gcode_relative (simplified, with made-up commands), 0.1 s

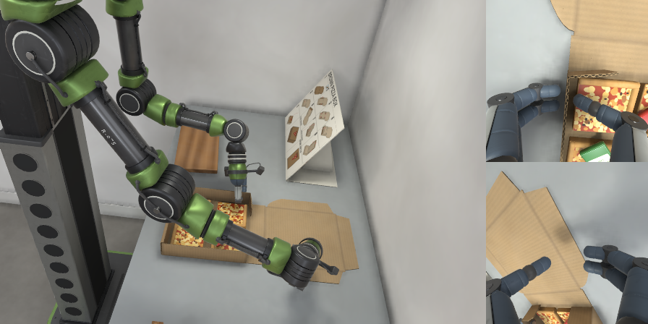R 660 -199 866, 13 30 -95, -38 -87 -33, 43, tips 0 -30 129, 12 30 130, -12 30 130. L 458 77 850, 17 0 -99, 1 -100 0, 17, tips 0 17 129, 12 -17 130, -12 -17 130. Base. Camera 442 -905 1828, 1 77 -64, 99 7 9

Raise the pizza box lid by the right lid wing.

T1 G91 G1 X0.0 Y0.0 Z0.0 A0.0 B0.0 C0.0 S45.7
T2 G91 G1 X0.0 Y0.0 Z0.0 A0.0 B0.0 C0.0 S8.9
T2 M100 (thumb) 0.0 -1.3 -1.2
T2 M100 (index) 0.0 1.5 -0.5
T2 M100 (middle) 0.0 1.6 -0.6
